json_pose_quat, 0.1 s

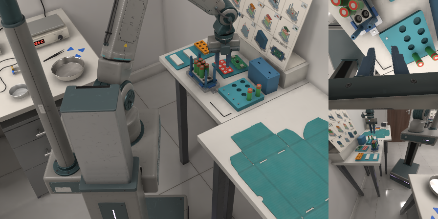R 366 -365 940, 0 0 -100, 9 -100 0, 28. Base. Camera -835 -232 1899, 71 6 -70, 2 -100 -6
{"arm": {"position": [0.366, -0.365, 0.940], "rotation": [0.002, -0.999, -0.043, -0.002], "gripper": 0.028}, "base": [0.000, 0.000, 0.000]}

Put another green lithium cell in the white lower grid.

{"arm": {"position": [0.335, -0.408, 0.936], "rotation": [-0.001, -0.992, -0.129, -0.001]}}
